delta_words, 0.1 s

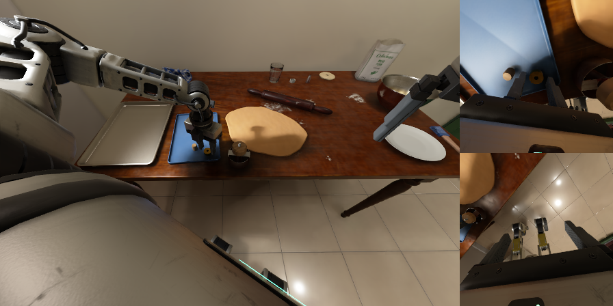R 293 170 145, 0 100 0, 86 0 -51, 110. L -83 429 361, 0 100 0, 88 0 -47, 41. Head 30 52. Camera 1223, 0 78 62, 100 0 0

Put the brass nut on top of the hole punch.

R right 0 L left 1 down 6 E499500
